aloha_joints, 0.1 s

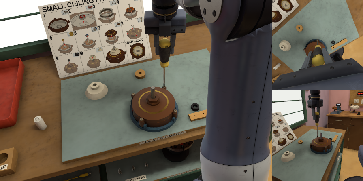R joints 20 24 78 0 78 -164, 476 -156 237, 0 -1 -100, -59 -81 0, 33. Torso joints 436. Base. Camera 22 190 674, 61 -31 -73, -53 -84 -8
[0.357, 0.414, 1.355, -0.003, 1.366, -2.866, 0.30, 0.436, 0.000, 0.000, 0.000]

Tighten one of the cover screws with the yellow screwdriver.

[0.357, 0.415, 1.359, -0.004, 1.360, -2.866, 0.22, 0.436, 0.000, 0.000, 0.000]
